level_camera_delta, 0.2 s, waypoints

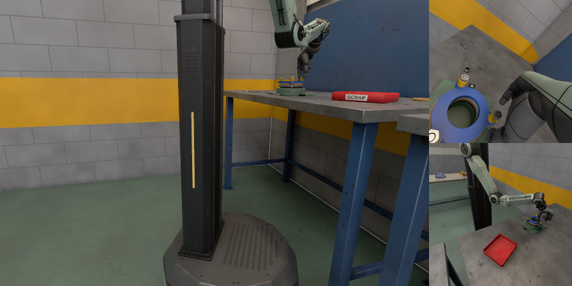R 504 -32 1424, 0 100 0, -2 0 100, 36, tips 19 18 148, 20 95 150, 8 52 89, -13 48 79. Base. Camera 942, 0 26 97, 100 -1 0

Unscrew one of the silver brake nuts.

R498500480500500500501t500500500i500500500m500500500r500500500 B500500500
